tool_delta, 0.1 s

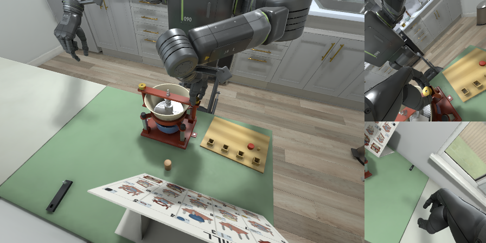R -387 331 612, 0 100 0, -33 0 -94, 16, tips 15 25 124, 15 69 125, 7 44 74, -10 40 66, -21 39 60. L 57 359 403, 0 100 0, -46 0 -89, 20, tips 15 -29 124, 24 -64 124, 6 -65 125, -11 -43 56, -22 -42 51. Base. Camera 562, 2 76 65, 100 -3 0

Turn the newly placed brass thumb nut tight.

R500500500500500500501t500500500i500500500m500500500r500500500l500500500 L501500501500500480503t500502500i500498500m500498500r500500500l500500500
